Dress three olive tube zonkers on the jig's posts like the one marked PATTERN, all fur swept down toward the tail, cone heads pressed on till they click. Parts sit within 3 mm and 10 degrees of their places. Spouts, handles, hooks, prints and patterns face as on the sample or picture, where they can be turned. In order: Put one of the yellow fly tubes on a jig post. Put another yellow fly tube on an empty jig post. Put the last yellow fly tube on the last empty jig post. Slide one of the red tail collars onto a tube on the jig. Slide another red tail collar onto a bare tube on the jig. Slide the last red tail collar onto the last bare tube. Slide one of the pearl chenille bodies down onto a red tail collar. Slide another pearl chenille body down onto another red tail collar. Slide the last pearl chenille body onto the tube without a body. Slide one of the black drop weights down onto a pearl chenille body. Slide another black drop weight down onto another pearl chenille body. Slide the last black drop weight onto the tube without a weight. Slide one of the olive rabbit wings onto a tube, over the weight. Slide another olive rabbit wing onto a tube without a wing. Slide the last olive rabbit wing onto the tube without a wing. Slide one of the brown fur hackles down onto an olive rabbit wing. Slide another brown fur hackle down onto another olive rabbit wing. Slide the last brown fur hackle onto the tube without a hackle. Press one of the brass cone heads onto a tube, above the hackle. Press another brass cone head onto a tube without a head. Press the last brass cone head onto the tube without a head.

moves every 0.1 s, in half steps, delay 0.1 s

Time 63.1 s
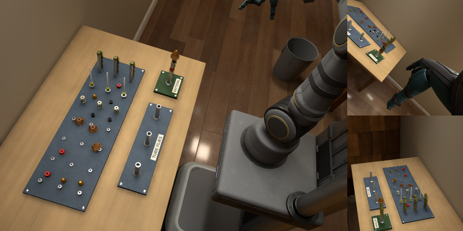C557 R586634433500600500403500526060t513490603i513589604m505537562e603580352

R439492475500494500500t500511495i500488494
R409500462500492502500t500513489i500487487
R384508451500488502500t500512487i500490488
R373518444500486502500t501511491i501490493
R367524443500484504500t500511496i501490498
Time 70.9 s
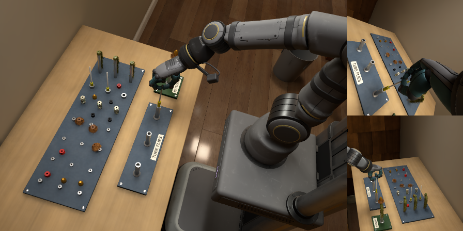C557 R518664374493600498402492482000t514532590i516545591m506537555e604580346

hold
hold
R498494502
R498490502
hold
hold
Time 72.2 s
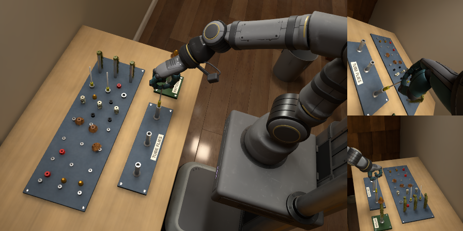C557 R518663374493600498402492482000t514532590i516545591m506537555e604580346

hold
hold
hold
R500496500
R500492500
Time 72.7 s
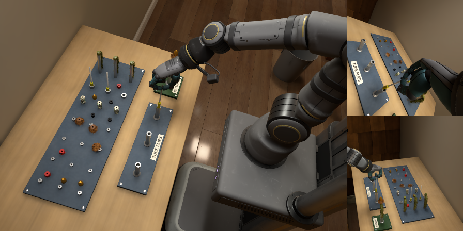C557 R518664374493600498402492482000t516532590i516544591m506538554e604580346

R500490500
hold
hold
hold
R498500502
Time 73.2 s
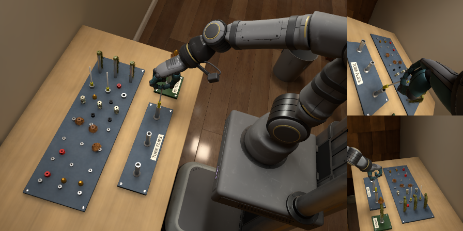C557 R518663374493600498402492482000t516532590i516544591m506538554e605580346

hold
R498500500504500500500
R500500498510500499500
R500500496514500498500
R500500498514500500500
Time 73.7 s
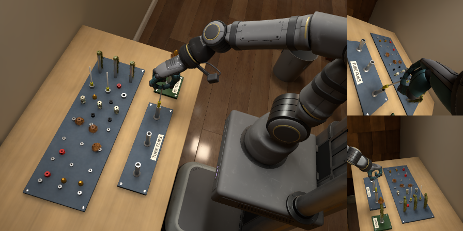C557 R518663374493600501402493482000t516532590i516544591m506538554e605580346

hold
hold
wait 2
R500502502
R500504502
R500506502
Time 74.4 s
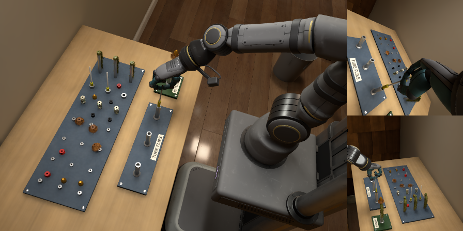C557 R518663373493600506402494482000t516532590i516544591m506538554e607581345

R500506502
R498506502
R498506502
hold
hold
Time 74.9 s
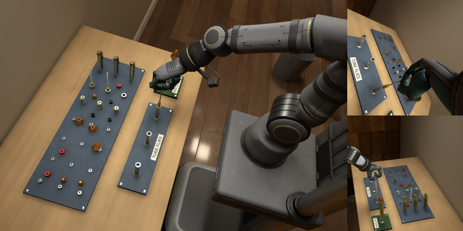C557 R518664374493600506402494482000t516532590i516544591m506538554e606580345

R500500500
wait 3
R498502500
R498506500
R498510500
R500512500
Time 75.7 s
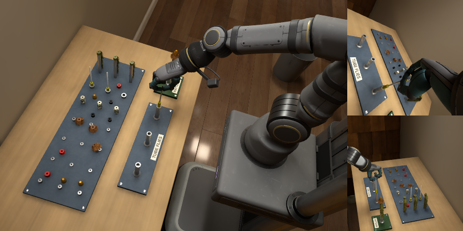C557 R518664374493600506402494482000t516532590i516544591m506538554e606580345

R500514500
R500514500
R498512502
hold
R498504502500500498500
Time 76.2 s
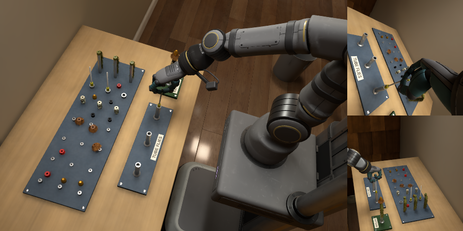C557 R518667373493600506402494482000t516532590i516544591m506538554e605580346

hold
R500500500
R500498500500500500500
hold
hold
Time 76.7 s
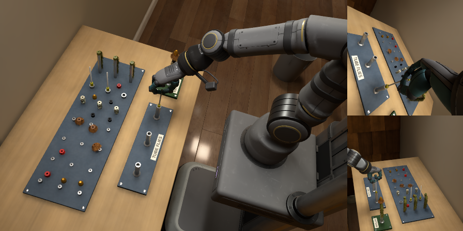C557 R518667373493600506402495482000t516532590i516544591m506538554e604580346

R498502502t500502499i500498499
Rt500501500i500499500
Rt500499500i500501500
Rt500498500i500502500
Rt500497500i500503500
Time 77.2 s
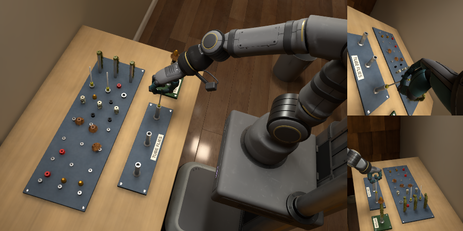C557 R518668373493600506402494482000t516531590i516545591m506538554e604580346

R498498500t500497500i500503500
R498480500t500496500i500505500m500499502
R498458500t499497500i499505500m500499505
R491440505m500499506
R479436512m500500505
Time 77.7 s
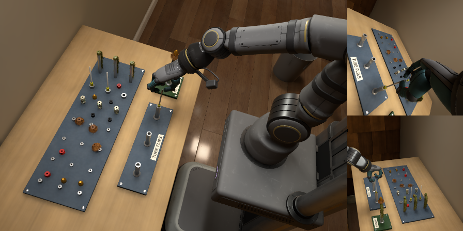C557 R518664373493600506402494482005t515527590i516552591m506537557e605580345

R447450528498500500500m500500504
R417472546496500500500
R392498558494500501500
R380516564494500501500
R378530564494500501500
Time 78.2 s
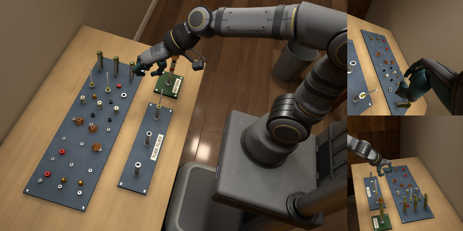C557 R505657380493600504402494482006t515526590i515553591m506536562e598580349

R380540564494500501500
R386552561494500503500
R396564556494500503500
R420568543
R445564528
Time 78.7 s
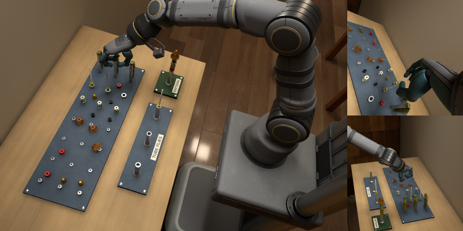C557 R483666392493600499402493482006t515526590i515553591m506536562e573587361

R472546515
hold
hold
hold
hold
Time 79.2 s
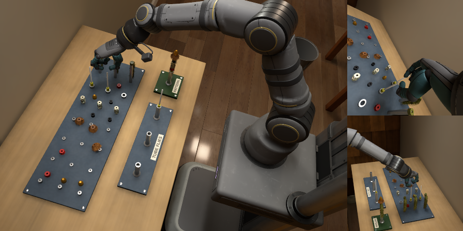C557 R477673394493600499402493482006t515526590i515553591m506536562e565593366

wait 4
R502512502
R502524502498500500500
R504532502
R502532500
R502528500
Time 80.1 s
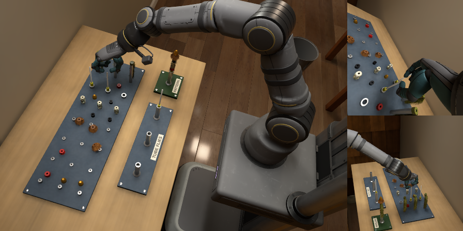C557 R478677394493600498402492482006t515526590i515553591m506536562e565594366

R500524500
hold
hold
R500502500
hold
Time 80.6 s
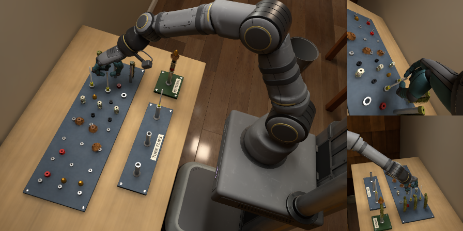C557 R478680394493600498402492482006t515526590i515553591m506536562e564595368

hold
Rt500505500i500496500
hold
Ri500495500
Rt500503500i501495500
Ri501495500
Rt500502500i501495500
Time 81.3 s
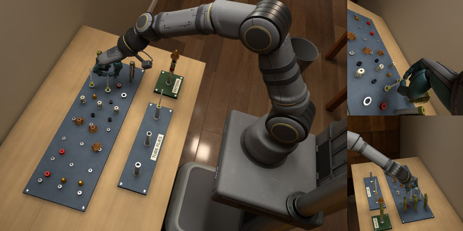C557 R478680394493600498402492482000t515531590i515547592m506536562e564595368

Rt500499500i499500500
Rt500501499i500499499m500500499
R500488500m500500497
R502464500t500503499i500497499
R512436485m500500497
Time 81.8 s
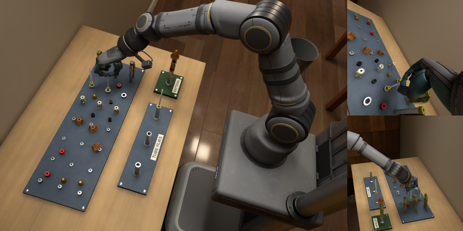C557 R478680394493600498402492482000t515531590i516545591m506537561e564595368

R532416458m500500497
R554412429t501503499
R570420408i501497498m500500498
R581436394t501504498
R586448386i501496498m500501498
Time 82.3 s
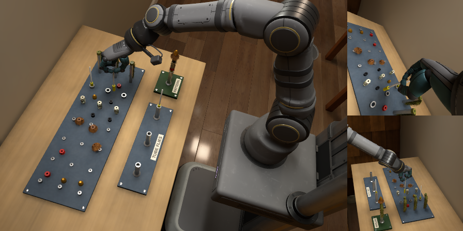C557 R485666386492600499402492482000t515532590i516544592m506537557e574587360

R590460383t500504498
R591468381
R591480381m500500499
R590492383
R576508403
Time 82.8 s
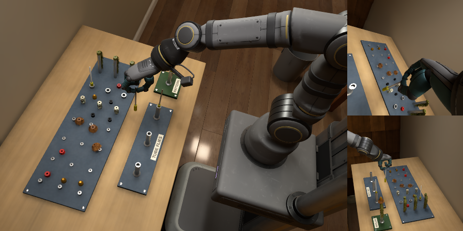C557 R502657363492600499402492482000t515532590i516544592m506538555e598580347

R551528434
R528532465
R510526485
Rt500503499i500497498
Rt501502499m500500501
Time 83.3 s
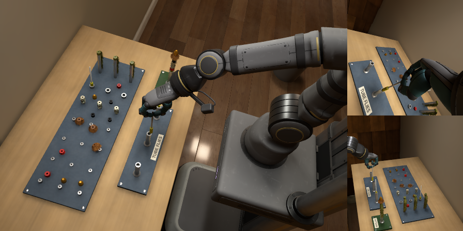C557 R512661349492600499402492482000t515532590i516544592m506537554e609581343

Rm500500502
hold
hold
hold
R498500502
